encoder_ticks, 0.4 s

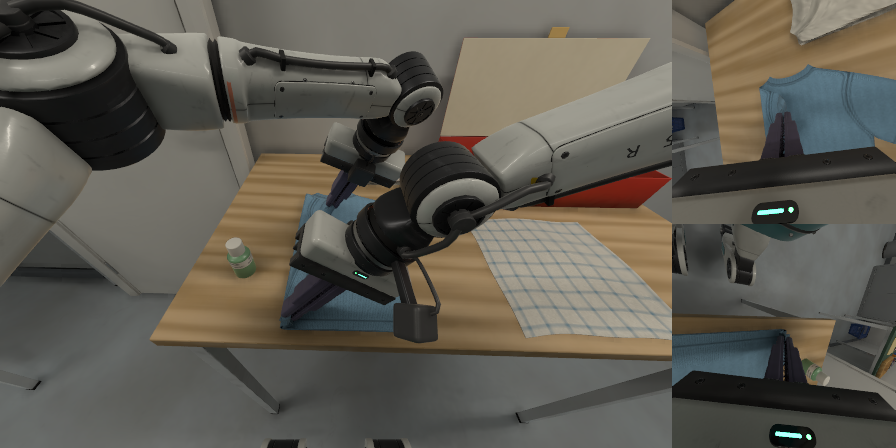R joints 129 25 -118 128 -65 27 -90, 310 62 854, 2 58 -81, 3 81 58, 3. L joints 112 -6 -104 68 90 -97 65, 542 5 876, 33 36 -87, -2 -92 -38, 3. Torso joints 194. Base. Head 0 43. Camera 153 0 1168, 73 0 -68, 0 -100 0
3519,2338,705,3510,1306,2361,1022,3,3317,1977,863,2820,3073,944,2783,3,194,0,0,2048,2047,2537

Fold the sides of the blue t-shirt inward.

3505,2374,677,3539,1265,2307,1019,0,3304,1931,829,2799,3066,958,2795,0,193,0,0,2048,2048,2536
